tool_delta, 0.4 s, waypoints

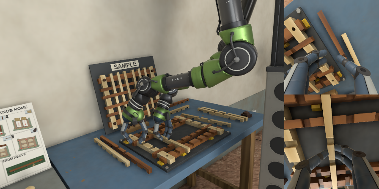R 67 456 909, 3 100 1, 78 -3 62, 11, tips 0 -15 145, 12 13 146, -12 13 146. L -62 406 802, 0 100 0, -100 0 -5, 24, tips 0 21 146, 12 -20 147, -12 -20 147. Base. Camera 494, -2 25 97, 100 8 0

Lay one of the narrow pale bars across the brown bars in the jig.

R500500506500500500501t500498500i500502500m500502500 L500500500500500500499t500500500i500500500m500501499 B500500500
